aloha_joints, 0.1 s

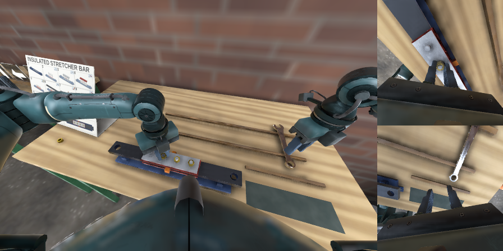R joints 81 82 -74 129 -86 97 -148, 330 -330 127, 0 0 -100, 26 -97 0, 34. L joints 86 34 -89 124 86 -91 120, 339 89 77, 0 1 -100, 51 -86 0, 18. Torso joints 378. Base. Head 0 46. Camera 110 0 457, 70 0 -72, 0 -100 0
[1.499, 0.600, -1.561, 2.163, 1.504, -1.584, 2.102, 0.16, 1.415, 1.433, -1.284, 2.250, -1.505, 1.685, -2.585, 0.31, 0.378, 0.000, 0.000, 0.000, 0.002, 0.801]

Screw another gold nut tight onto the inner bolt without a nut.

[1.500, 0.601, -1.570, 2.165, 1.498, -1.576, 1.642, 0.00, 1.411, 1.434, -1.287, 2.251, -1.510, 1.679, -2.585, 0.31, 0.380, 0.000, 0.000, 0.000, 0.003, 0.800]
